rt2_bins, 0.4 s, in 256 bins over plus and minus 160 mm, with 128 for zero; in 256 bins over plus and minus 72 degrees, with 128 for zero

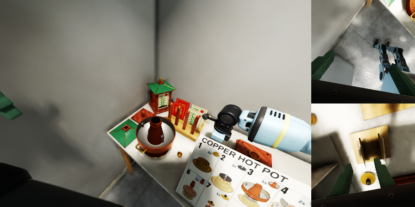R 505 -218 107, 1 0 -100, 88 -47 1, 43. L 240 399 466, 0 0 -100, 0 -100 0, 110. Base. Camera 147 17 613, 77 16 -62, 20 -98 0

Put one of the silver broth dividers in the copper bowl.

0 128 126 100 129 128 128 206 128 128 128 128 128 128 0 128 128 128
